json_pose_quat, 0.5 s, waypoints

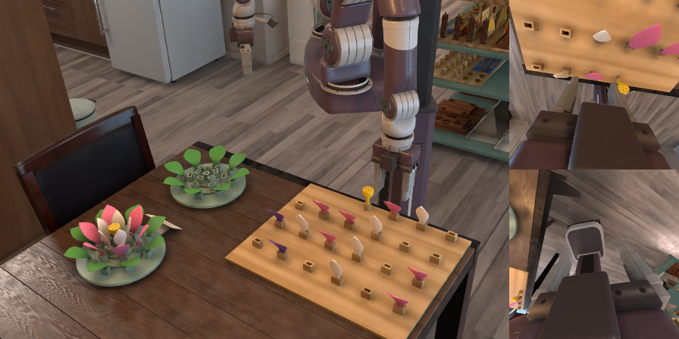R 322 -137 212, 0 0 -100, 0 -100 0, 94. L -21 428 107, 0 -1 -100, 79 -62 1, 57. Base. Camera 239 1498 872, 5 -84 -54, -100 -1 -7
{"right": {"position": [0.322, -0.137, 0.212], "rotation": [0.001, 1.000, 0.000, -0.001], "gripper": 0.094}, "left": {"position": [-0.021, 0.428, 0.107], "rotation": [0.004, 0.899, 0.437, -0.001], "gripper": 0.057}, "base": [0.000, 0.000, 0.000]}

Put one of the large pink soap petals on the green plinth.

{"right": {"position": [0.322, -0.136, 0.212]}, "left": {"position": [-0.022, 0.428, 0.063], "rotation": [0.000, 0.899, 0.437, 0.001]}}
